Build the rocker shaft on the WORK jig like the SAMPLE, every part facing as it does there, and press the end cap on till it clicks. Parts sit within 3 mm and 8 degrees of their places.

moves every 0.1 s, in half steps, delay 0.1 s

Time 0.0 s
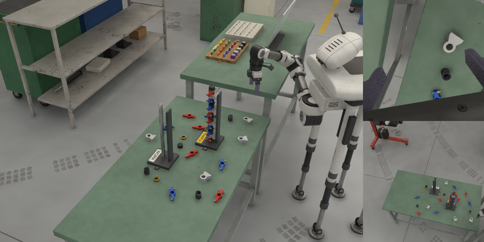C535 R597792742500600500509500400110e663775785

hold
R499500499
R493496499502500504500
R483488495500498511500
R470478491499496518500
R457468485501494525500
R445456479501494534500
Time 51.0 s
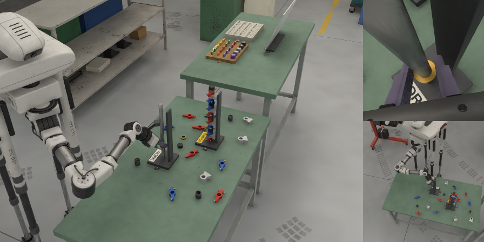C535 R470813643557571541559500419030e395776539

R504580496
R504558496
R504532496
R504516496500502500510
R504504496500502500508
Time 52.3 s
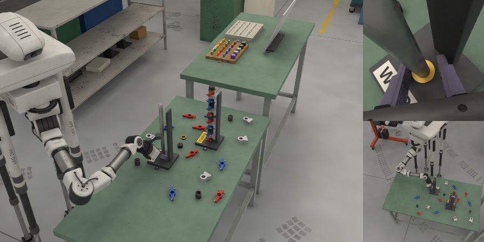C535 R470829643557571541558500419038e390788541

R481468485
R462476473
R448484462
R446490455500500500540
R463494449500506500540
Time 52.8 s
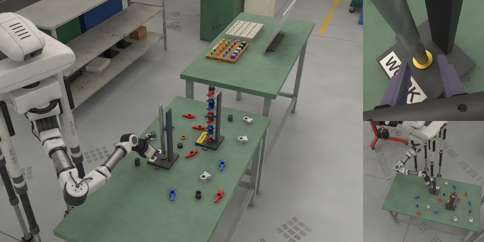C535 R464823638557571541558500419038e385784536

R488494442500512500540
R517492429500520500540e461486477
R538492412500528500540
R554490400499534501530
R563490397500538503500
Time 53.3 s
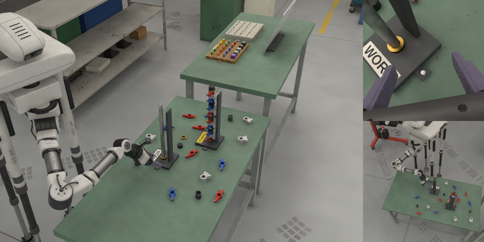C535 R463821622562571534547500412084e373781529

R572490398500540500500
R578494404500542500500e514504505
R584494412499542499500e533502511
R590492420499542499500e546502518
R595494430500542500500e560502526
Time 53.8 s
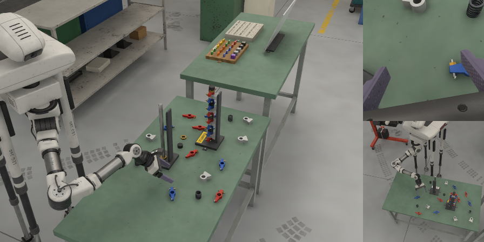C535 R481819597569571511515501401099e374782530

R601496438500542500500
R607496446499540499500
R610496455499540499500
R612496465499538499500
R612498473500536500500
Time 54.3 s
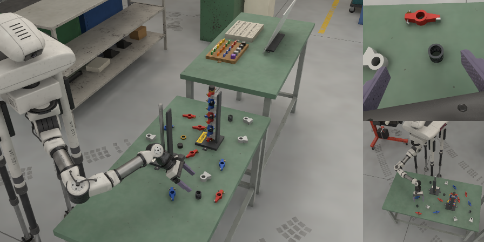C535 R506819582568572486480500402099e392782539

R603500480500532500500
R587506485499528499500
R568522489499518499500
R549538488499510499500
R531542490
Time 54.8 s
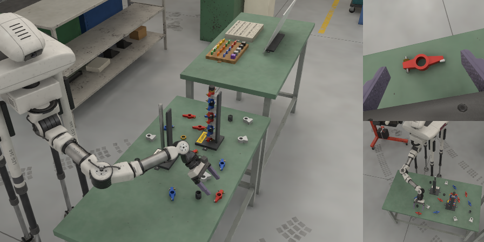C535 R530820576562572468455500411099e412778555

R518534495
R510518498
R503508500
hold
hold
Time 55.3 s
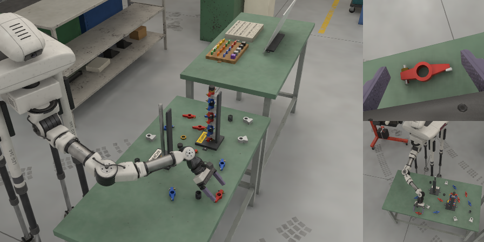C535 R534827574562571467454499411099e414780560

hold
R503514500
R504528501
R504534501
R500528500500502500460
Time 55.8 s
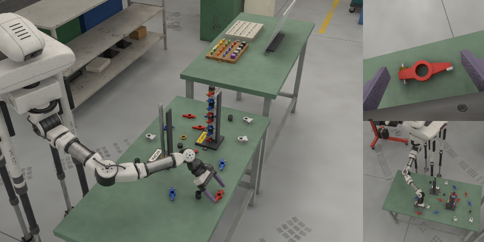C535 R535831575562571467454499411099e415781561

R499518499500502500460
R500508500500500500460
R503502500500500500460
R500500500500500500460
R500500500500500500490
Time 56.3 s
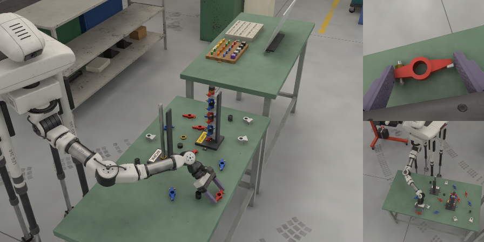C535 R535834574562571467453499412081e415783562

R500500500500500500490
R500500500500500500490
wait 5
R500484500
R500466500
R500446497
R495440493500496500500
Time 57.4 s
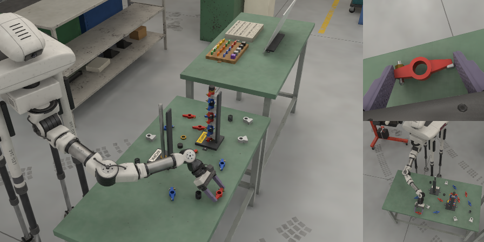C535 R535830574562571467454499411080e415781561

R488446483500490500500
R478460471500484500500
R463474455501476499500e445492433
R451478444501470499500
R442482439500464500500
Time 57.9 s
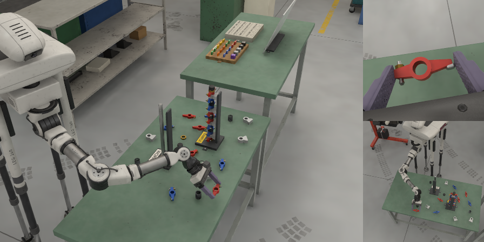C535 R529819568566571475465500406080e409778551

R437488442500460500500
R432496450500458500500
R425504463501460501500
R414510478501460501500
R403514484500460500500
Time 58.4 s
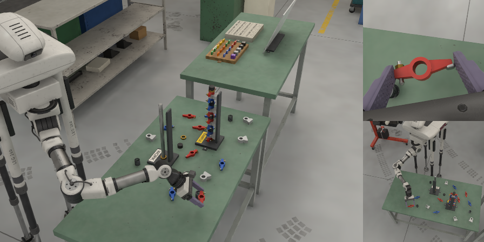C535 R512818556570571499499500400080e386778534

R396514486500458500500
R392512484501458501500
R389510484501458501500
R388510483501460501500
R395508484500462500500
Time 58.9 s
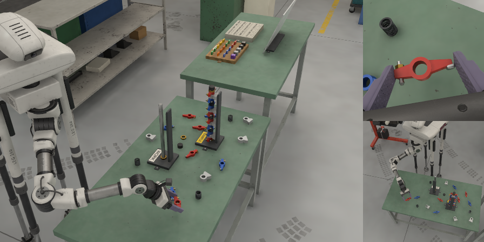C535 R486820552566571524533500406080e360780525

R402508485500464500500
R420514489501470501500
R440524491501478501500
R464542494501488501500
R481554496500494500500
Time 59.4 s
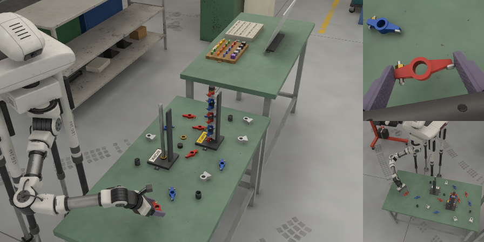C535 R466824549559570540556500417080e342783525

R494552500
R500540500500498500519
R500520500
R500508500
hold
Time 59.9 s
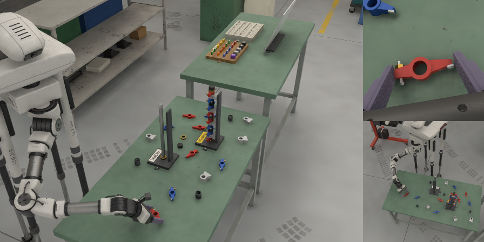C535 R465833549558570541557501418080e340789528

hold
hold
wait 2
R500484500
R500466500499502501460
R500446500499502501460
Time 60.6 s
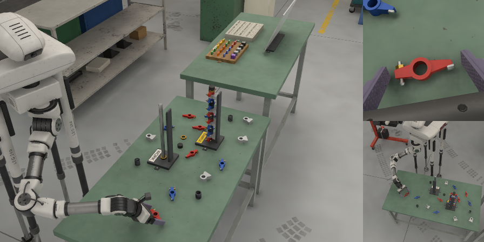C535 R465832549558570541557501418099e340788528

R500440500500504503460
R500452500497510506500
R501472501495518509460
R501488501493526513470
R501494499492532514500
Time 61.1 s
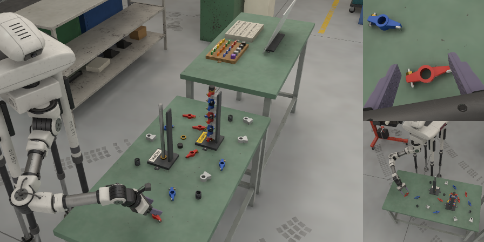C535 R465821549558574535551501414060e340780524

R500498497494534516500
R499498499494536516500
R497498500496538516500
R497498500496540513500
R497498497498540511500
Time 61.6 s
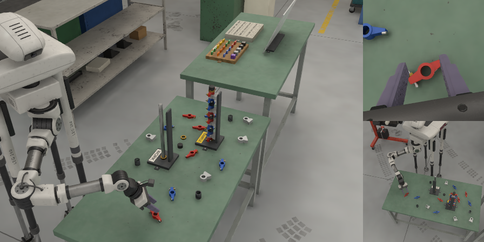C535 R464820548554583514524501403044e344770521

R496498499499540510500
R494498497500542508500e521500501
R494498500500542506500
R496500499500542503500
R494500497500542500500
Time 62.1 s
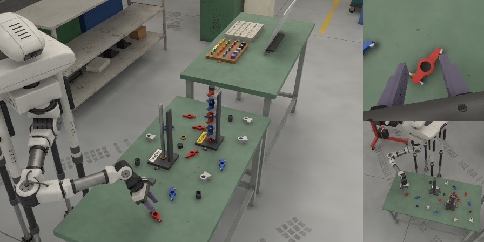C535 R463819548549587495489501401044e349768521

R494500500500542497500
R494500500498540496500
R496500502497540494500
R496498502495540493500
R497498506494540492500
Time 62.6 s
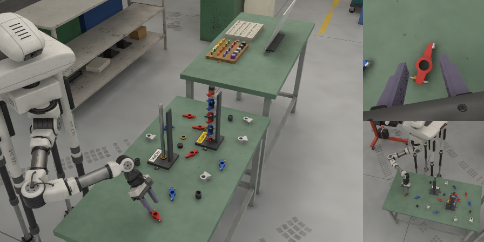C535 R462819548546586477455500411044e354770522

R497498506493540490500
R499498507490540490500
R499498507490540490500
R500498508490538490500e551504512
R500498508488536492500e557478509
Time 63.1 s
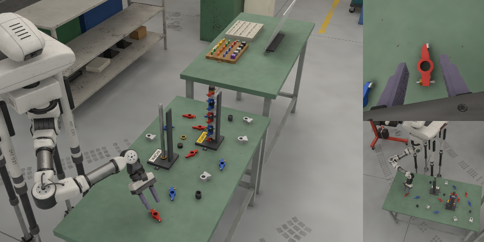C535 R461819549541580456427500432044e363774524

R500500506487532493500e558462508
R502504504487528493500e555456508
R504522496491522495500e544464508
R507536490494516497500e534472507
R508542486e523474505
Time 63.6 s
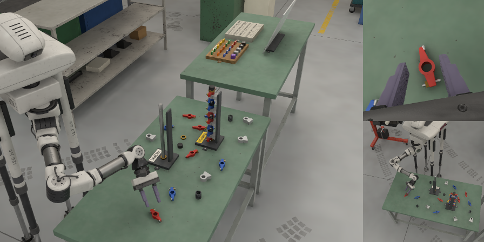C535 R462820550532572439412499453044e376767526

R507534487e519470504
R502518491500500500500e506480500
Re504490501
R500500500
hold
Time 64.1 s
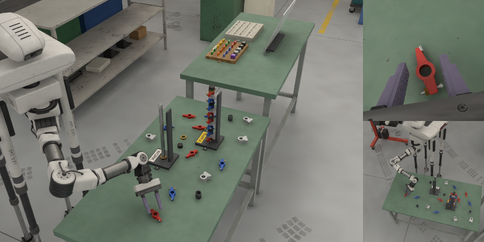C535 R463827548530571436410499457044e380762527

hold
R503506497
R504514496500496500500
R504522496
R503522497
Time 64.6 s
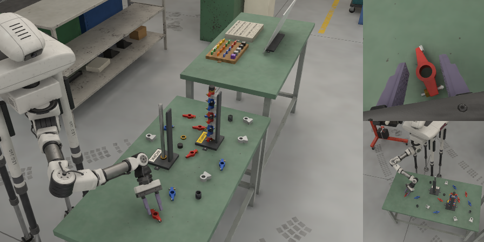C535 R463829547531571437411499455044e380762527

R501520499
R501518501500500500460
R500512503500500500460
R500506500500500500460
R500502500
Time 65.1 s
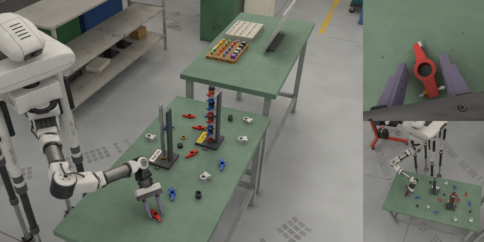C535 R464833547531571437411499455044e380764528

R500502500500500500460
hold
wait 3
R500486500
R500468500
R500444503500498500500
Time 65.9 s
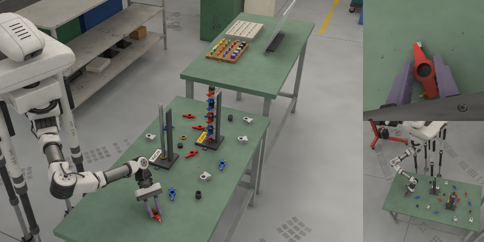C535 R464833547531571437411499455029e380764528

R500432508500494500500
R501432520500486500500
R503440532500476500500
R503444544500466500500
R503444552500462500500
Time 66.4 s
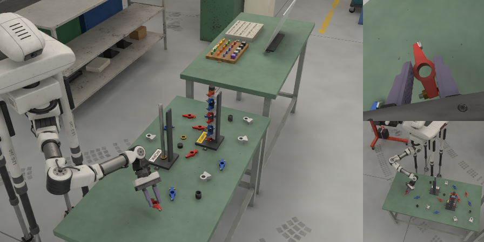C535 R464818551537572441415499447029e377756526

R502444557501460499500
R502444557501460499500e480456495
R504444555500460500500
R504444555500460500500
R504446558500460500500
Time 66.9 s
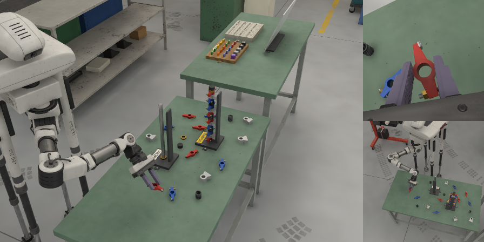C535 R465803564555572456438500422029e372746524

R502444557500460500500
R502444557500460500500
R502444557501460499500
R502446557501460499500
R502444557500460500500
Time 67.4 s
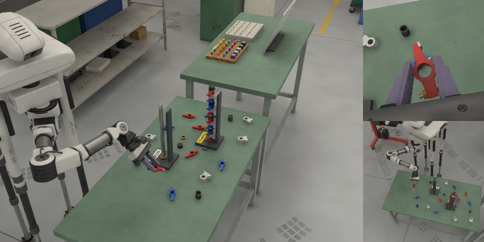C535 R465790578566571478468500405029e368738523

R502444557500458500500e486472503
R501444558500458500500e486470503
R502444557501460499500
R502442557501460499500
R502444557500460500500
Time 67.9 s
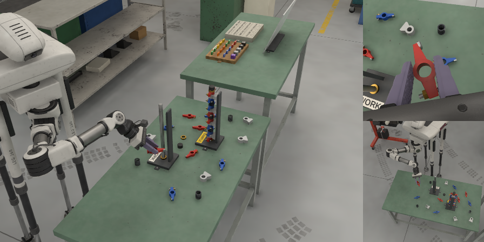C535 R466776593570571502503500400029e364732524

R501444558500460500500
R501444558500460500500
R499444557503460500500
R499444557501460501500
R499444557500460500500
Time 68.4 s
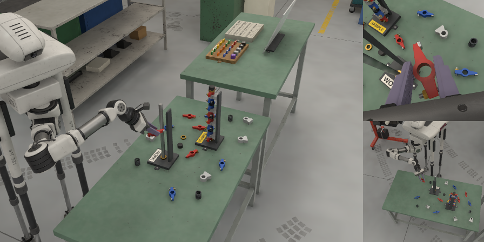C535 R466762607565571526537500407029e367729525

R501444558500458500500
R499446557501458499500
R501446555501460499500
R501450555500464500500
R505460562500468500500
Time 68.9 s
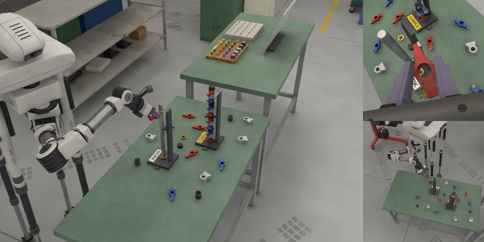C535 R466748621552571548567501426029e378731528

R508476568500474500500
R514492570500484500500
R517504564500492500500
R515510552
R511510535
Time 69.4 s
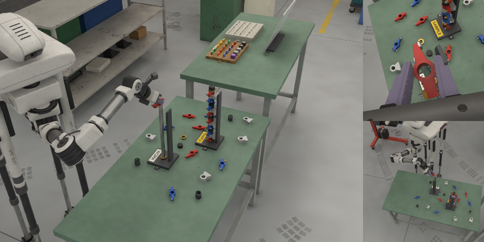C535 R469743637541571556580501440029e392729536

R505504518
hold
hold
hold
R500506506501498499500
R500512508501494499500
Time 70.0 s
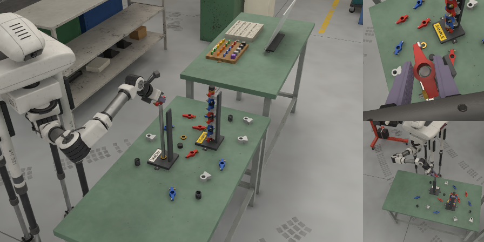C535 R470744642541571557580501440029e395728539

R500514508
R500514503
R499516501
R499522499
R500538500
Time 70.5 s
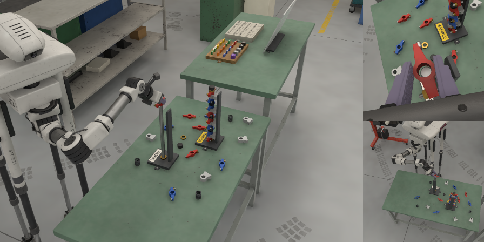C535 R470748643540571558582501442029e396730539

R500560500
R500584500
R500600500
R500610500
R499610499
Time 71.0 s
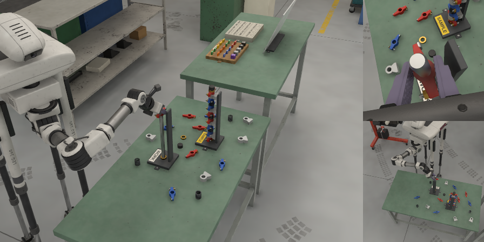C535 R470764643540571558582501443029e395738536

R499610499
R500608500
R500610500
R500610500
R499610499
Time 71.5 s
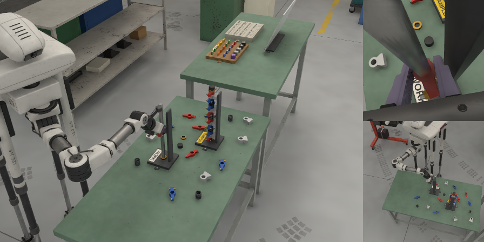C535 R470792644540571558582501443029e395751535

R499608499
R500604500
R500596500
R500576500
R499554499
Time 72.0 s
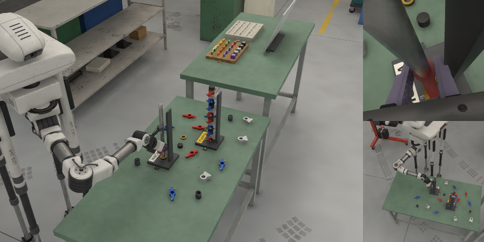C535 R470818644540571559582501443029e395766536

R500532500
R500516500499500501510
R500506500499500501508
hold
hold
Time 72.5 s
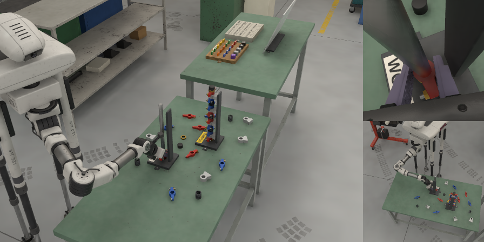C535 R469827644540571558582501443031e395770537

hold
hold
hold
R499486499
R495472493
R485468478
